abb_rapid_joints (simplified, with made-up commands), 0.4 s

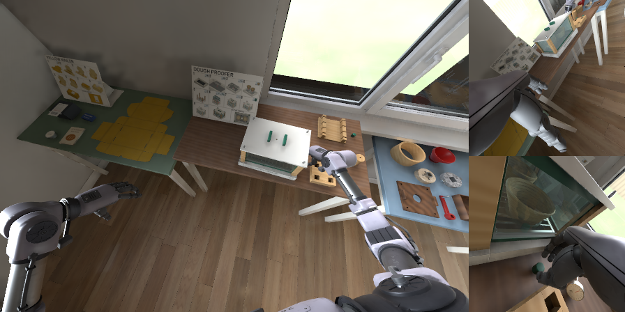R joints -2 41 85 51 -48 -17, 459 -515 911, 0 0 -100, 99 16 0, 29, tips 15 25 124, 22 69 125, 5 69 125, -11 40 66, -27 38 59. L joints 5 51 121 78 -82 -32, 435 339 1114, 0 0 -100, -50 87 0, 96, tips 15 12 123, 26 -105 124, 5 -106 125, -16 -106 122, -40 -102 103. Torso joints 610. Base. Head -17 63. Camera 220 -19 1703, 43 -13 -89, -30 -95 0
T_ROB_R: MoveAbsJ [-2.4,40.9,85.3,51.1,-48.0,-16.8], v10, fine, tool0;
T_ROB_R: g_MoveTo 29.1;
T_ROB_R: Set_thumb [15.2,24.7,124.2];
T_ROB_R: Set_index [22.4,68.7,125.4];
T_ROB_R: Set_middle [5.0,68.9,125.4];
T_ROB_R: Set_ring [-11.3,40.1,66.4];
T_ROB_R: Set_little [-27.0,37.6,59.2];
T_ROB_L: MoveAbsJ [5.4,51.0,120.7,77.7,-82.2,-31.5], v10, fine, tool0;
T_ROB_L: g_MoveTo 96.0;
T_ROB_L: Set_thumb [15.0,12.0,123.1];
T_ROB_L: Set_index [25.9,-105.5,124.4];
T_ROB_L: Set_middle [5.0,-106.2,125.3];
T_ROB_L: Set_ring [-16.1,-106.3,121.7];
T_ROB_L: Set_little [-39.7,-102.0,103.2];
Set_torso [609.8];
Set_base [0.0,0.0,0.0];
Set_head [-17.3,63.0];

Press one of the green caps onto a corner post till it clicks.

T_ROB_R: MoveAbsJ [-1.3,39.0,82.2,51.0,-46.9,-19.6], v50, fine, tool0;
T_ROB_R: g_MoveTo 29.6;
T_ROB_R: Set_thumb [14.6,24.8,124.7];
T_ROB_R: Set_index [22.5,68.5,125.9];
T_ROB_R: Set_middle [5.0,69.1,125.5];
T_ROB_R: Set_ring [-11.3,39.4,65.9];
T_ROB_R: Set_little [-27.1,37.7,59.1];
T_ROB_L: Set_thumb [15.0,11.9,123.1];
T_ROB_L: Set_index [25.9,-105.4,124.4];
Set_head [-17.1,63.0];
